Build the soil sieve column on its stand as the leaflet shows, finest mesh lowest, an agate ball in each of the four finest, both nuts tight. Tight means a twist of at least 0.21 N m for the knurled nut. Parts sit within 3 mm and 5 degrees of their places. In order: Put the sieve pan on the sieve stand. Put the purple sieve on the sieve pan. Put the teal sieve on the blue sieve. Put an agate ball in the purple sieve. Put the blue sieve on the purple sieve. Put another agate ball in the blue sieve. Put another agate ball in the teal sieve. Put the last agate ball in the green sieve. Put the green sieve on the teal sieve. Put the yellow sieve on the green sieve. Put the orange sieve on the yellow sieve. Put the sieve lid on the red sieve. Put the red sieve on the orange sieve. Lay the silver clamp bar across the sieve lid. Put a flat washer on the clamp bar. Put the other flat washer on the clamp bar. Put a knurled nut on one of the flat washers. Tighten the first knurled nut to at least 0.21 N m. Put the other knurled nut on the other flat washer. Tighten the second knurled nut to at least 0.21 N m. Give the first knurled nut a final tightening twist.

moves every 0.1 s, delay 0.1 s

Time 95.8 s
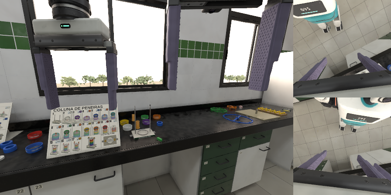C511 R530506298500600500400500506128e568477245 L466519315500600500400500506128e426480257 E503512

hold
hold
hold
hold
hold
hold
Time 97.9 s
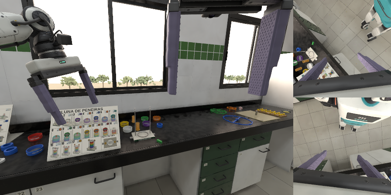C511 R530507298500600500400500505128e569476245 L446532346527595513477520405128e404502275 E503512

L466516521494464490500e481524504
L467516519494467491500e483522502
L469516516494470491500e485519501
L472514512495474493500e487516498
L477511508496479495500e490513499
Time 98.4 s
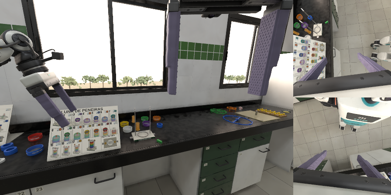C511 R530507298500600500400500505128e569476245 L427541357533592522545505411128e393516277 E503512

L483508505497485496500
L490505503498491497500
L495502502
hold
hold
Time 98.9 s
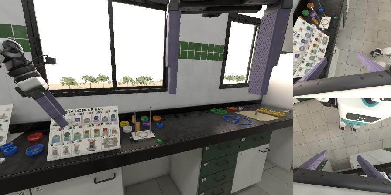C511 R530507298500600500400500505128e569476245 L421543359534591524558500419128e391518277 E503512

hold
R500501501
R501504503500502501500
R503508507499506502500e508504507
R505513512498509503500e513507513
R505518517498512504500e518510517
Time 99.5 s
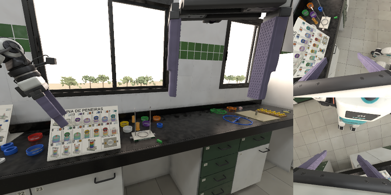C511 R531509301498600499401498511128e571477247 L421543359534591524558500419128e391518277 E503512

R506523520498515505500e523513519
R507528522497518506500e528517521
R508532524497522507500e531522523
R509535525497525509500e535526522
R509537526496527510500e537531521
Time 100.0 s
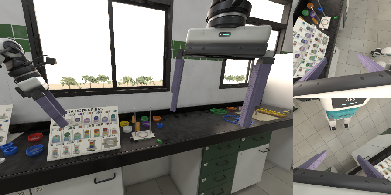C511 R535524312486599497411489544128e584485257 L421543359534591524558500419128e391518277 E503512

R509538526496529510500e537536520
R510538525496531511500e538540516
R511537524495533512500e538542511
R513536524495535513500e537543506
R515534523495535513500e536544501
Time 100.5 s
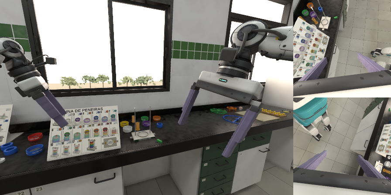C511 R540545326466594503454480587128e604505267 L421543359534591524558500419128e391518277 E503512

R517530521494535513500e533543496
R519527519494535513500e530541491 L500501500
R521524517495533513500e527538487
R523520515495531512500e524533483
R523516513496529511500e520529483
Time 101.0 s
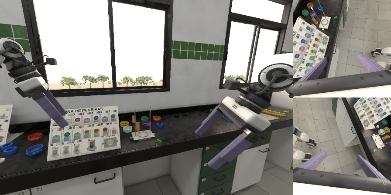C511 R551560336451584522521486597128e621527263 L421544359534591524558500419128e391518277 E503512

R521514510497525510500e517524482
R520511508497521509500e513518484
R517508506498518507500e510514486
R513506505499514505500e507509489
R509504503499508503500e505507492
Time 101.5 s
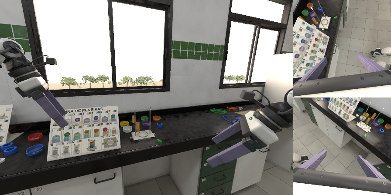C511 R562567341451578539560498580128e630539254 L422544359534591524558500419128e391518277 E503512

R505502501499504502500
hold
hold
hold
B502500498
B508500491
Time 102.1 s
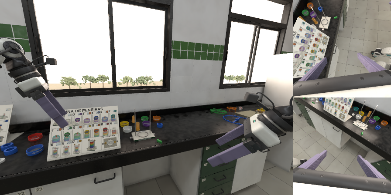C511 R563567342451577541564500576128e631541252 L422544359534591524558500419128e391518277 E503512

B519500480
R501501502 B530499468
L502501503 B540498457
R502501501 B549498447
L502500501 B556497439
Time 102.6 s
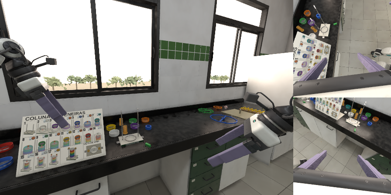C511 R564567342451577541564500576128e631541253 L422543359534591524558500419128e391518277 E503512

L501501502 B561496434
B565496430
B566496428
R501500500 L501500500 B565496429
B563496432
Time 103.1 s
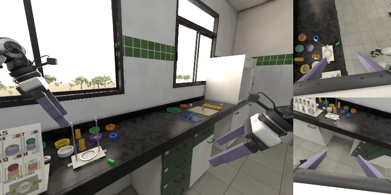C512 R564567341451577541564500576128e630541252 L422544359534591524558500419128e390518270 E503512

B559496436
B552497443
R500500499 B544498451
B535498461
R499499499 L498499498 B526499472
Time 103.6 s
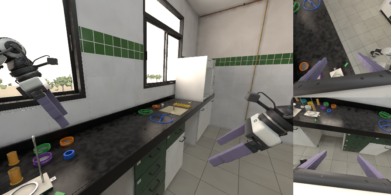C512 R564567341451577541564500577128e630541252 L422544359534591524558500419128e390518273 E503512

B515500484
R498499499 L497499498 B506500496
B505500508
B513500519
B522501529
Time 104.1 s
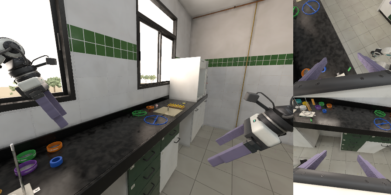C511 R564567342451577541564500577128e631541252 L421543359534591524558500419128e391518278 E503512

R499502504 L499503503499499500500 B531501538
R498501502 B538502547
B544502556
B549503563
L499501501 B554503569
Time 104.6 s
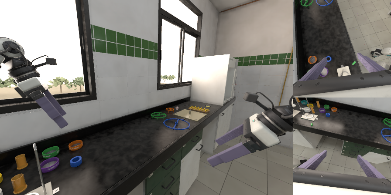C511 R563567342451577541564500577128e632541247 L421544359533591524559500419128e392518277 E503512

R499500501 L499500500 B558504573
B560504577
B561504579
B561505579
B560505578
